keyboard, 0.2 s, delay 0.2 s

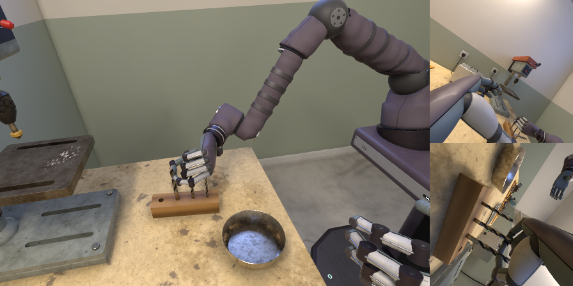R -128 396 455, -90 18 -40, 42 4 -91, 0, tips 17 30 122, 17 50 123, 7 38 65, -9 37 57, -23 35 52. L 198 232 184, -47 20 86, 87 25 42, 114, tips 15 24 137, 21 -109 141, 4 -109 141, -13 -110 136, -28 -111 118. Camera 519, -2 55 84, 100 4 0

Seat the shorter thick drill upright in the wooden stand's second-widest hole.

R> f4
